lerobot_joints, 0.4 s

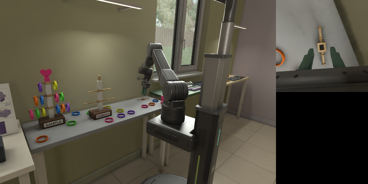R joints 33 65 50 11 65 -98, 607 -385 63, 9 16 -98, 87 -49 0, 40. Torso joints 451. Base. Camera -394 854 522, 63 -73 -27, -75 -66 3
{"j1.pos": 33.1, "j2.pos": 65.4, "j3.pos": 50.0, "j4.pos": 11.3, "j5.pos": 65.5, "j6.pos": -98.4, "grip.pos": 36, "t1.pos": 450.8, "forward.pos": 0.0, "left.pos": 0.0, "turn_left.pos": 0.0}

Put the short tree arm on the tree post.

{"j1.pos": 33.1, "j2.pos": 65.6, "j3.pos": 49.7, "j4.pos": 11.1, "j5.pos": 65.4, "j6.pos": -98.8, "grip.pos": 36, "t1.pos": 450.7, "forward.pos": 0.0, "left.pos": 0.0, "turn_left.pos": 0.0}
